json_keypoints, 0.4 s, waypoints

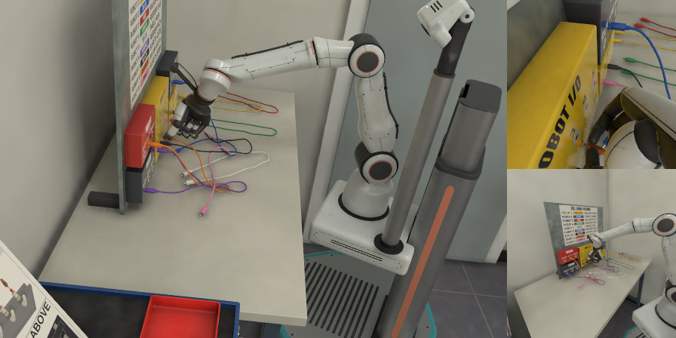R 668 261 68, 33 52 -79, 35 -84 -41, 0, tips 21 53 154, 26 80 158, 10 65 88, -15 62 79, -32 59 72. Base. Camera -102 1474 918, 30 -78 -55, -90 -42 11
{"arm": {"points": [628.2, 198.6, 162.8, 664.5, 269.0, 72.1, 671.4, 252.1, 64.0], "thumb": [21.3, 52.9, 154.4], "index": [25.7, 79.7, 157.7], "middle": [9.5, 64.5, 88.4], "ring": [-14.8, 61.7, 79.1], "little": [-31.5, 59.4, 72.1]}, "base": [0.0, 0.0, 0.000]}

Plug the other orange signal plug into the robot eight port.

{"arm": {"points": [631.1, 203.4, 167.8, 667.5, 274.1, 77.3, 674.6, 257.3, 69.2], "thumb": [28.2, 74.5, 141.8], "index": [30.8, 56.2, 142.4], "middle": [9.5, 63.8, 89.2], "ring": [-14.3, 61.4, 79.3], "little": [-30.5, 59.3, 71.8]}, "base": [0.2, 0.2, 0.000]}
